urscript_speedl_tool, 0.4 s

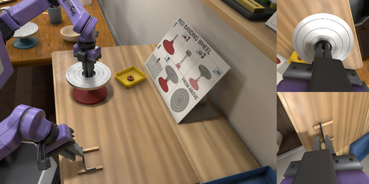R -143 665 432, 48 87 15, 83 -50 26, 17. L -151 606 778, 0 100 0, -92 0 40, 8. Camera 1551, 6 67 74, 100 -8 0

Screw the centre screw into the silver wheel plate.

speedl(in_tool([0.000, 0.000, 0.000, 0.00, 0.00, 0.00]), a=5) # right
rq_move(208) # right
speedl(in_tool([-0.001, 0.002, 0.000, 0.00, -0.01, 2.09]), a=5) # left
rq_move(254) # left
